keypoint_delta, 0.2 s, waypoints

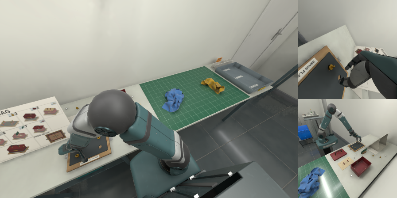R -445 646 165, -17 93 32, -95 -8 -29, 18, tips 15 24 125, 15 70 125, 6 44 74. Base. Head -23 49. Camera 712, 0 76 65, 100 0 0

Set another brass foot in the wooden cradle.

R496491531505507478503504489t500500500i499499500m500500500 B500500500
